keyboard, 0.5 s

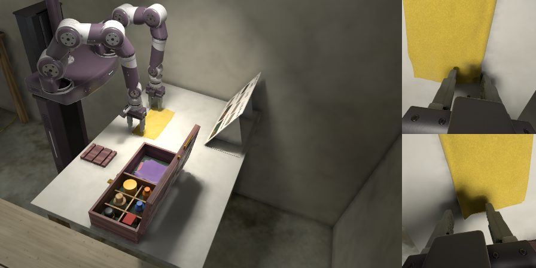R -222 1022 1188, 1 100 0, 94 -1 -35, 58. L -148 1023 1391, 1 100 -1, -93 1 36, 44. Base. Camera 1060, 7 66 75, 99 -11 0

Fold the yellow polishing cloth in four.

R> a3 r13 w1 e2 L> a1 r13 w2
